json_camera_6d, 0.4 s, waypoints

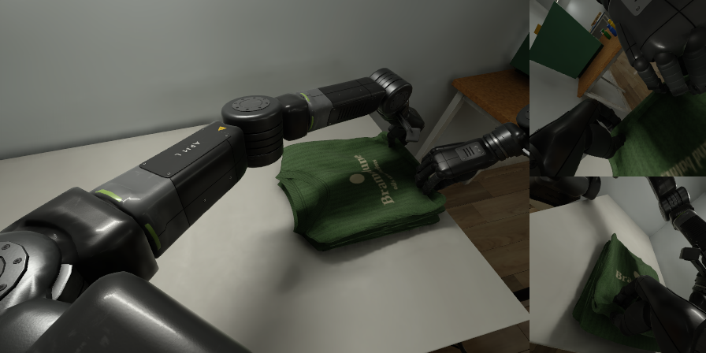R 392 28 586, -4 55 83, -100 2 -7, 3, tips 15 39 123, 22 56 126, 4 56 126, -13 52 122, -28 51 110. L 356 -92 682, 1 47 88, -97 21 -10, 2, tips 16 -41 123, 22 -59 125, 4 -58 126, -13 -53 122, -27 -54 109. Base. Head 29 49. Camera 558, -3 -62 -78
{"right": {"position": [0.392, 0.028, 0.586], "rotation": [0.053, 0.834, -0.549, -0.998, 0.020, -0.066], "gripper": 0.003, "thumb": [0.015, 0.039, 0.123], "index": [0.022, 0.056, 0.126], "middle": [0.004, 0.056, 0.126], "ring": [-0.013, 0.052, 0.122], "little": [-0.028, 0.051, 0.110]}, "left": {"position": [0.356, -0.092, 0.682], "rotation": [0.231, 0.856, -0.463, -0.973, 0.207, -0.103], "gripper": 0.002, "thumb": [0.016, -0.041, 0.123], "index": [0.022, -0.059, 0.125], "middle": [0.004, -0.058, 0.126], "ring": [-0.013, -0.053, 0.122], "little": [-0.027, -0.054, 0.109]}, "base": [0.000, 0.000, 0.000], "head": [0.498, 0.851]}

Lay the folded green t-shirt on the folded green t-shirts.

{"right": {"position": [0.396, 0.026, 0.586], "rotation": [0.054, 0.833, -0.550, -0.998, 0.024, -0.061], "gripper": 0.000, "thumb": [0.018, 0.061, 0.114], "index": [0.020, 0.042, 0.119], "middle": [0.005, 0.047, 0.121], "ring": [-0.012, 0.049, 0.121], "little": [-0.028, 0.051, 0.110]}, "left": {"position": [0.360, -0.093, 0.683], "rotation": [0.235, 0.852, -0.467, -0.972, 0.212, -0.103], "gripper": 0.000, "thumb": [0.018, -0.061, 0.113], "index": [0.020, -0.045, 0.120], "middle": [0.004, -0.050, 0.122], "ring": [-0.013, -0.053, 0.122], "little": [-0.027, -0.055, 0.109]}, "base": [0.000, 0.000, 0.000], "head": [0.497, 0.851]}
